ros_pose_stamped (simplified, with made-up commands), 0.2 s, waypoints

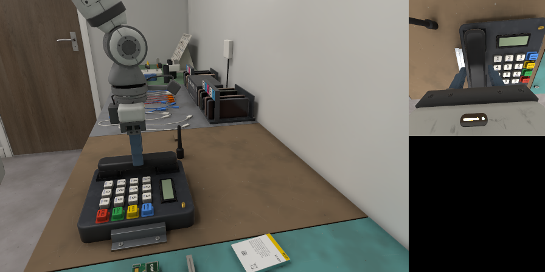R 454 10 79, 0 0 -100, -21 -98 0, 51. Base. Camera 370 -506 339, 39 83 -40, 90 -43 0
pose: {position: {x: 0.4540, y: 0.0101, z: 0.0786}, orientation: {x: -0.994, y: 0.106, z: -0.001, w: 0.002}}
gripper: {position: 0.0515}
base: {forward: 0.0000, left: 0.0000, turn_left: 0.000}

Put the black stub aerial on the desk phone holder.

pose: {position: {x: 0.4623, y: 0.0150, z: 0.1097}, orientation: {x: -1.000, y: 0.015, z: -0.001, w: 0.002}}
gripper: {position: 0.0391}
base: {forward: 0.0001, left: 0.0000, turn_left: 0.000}
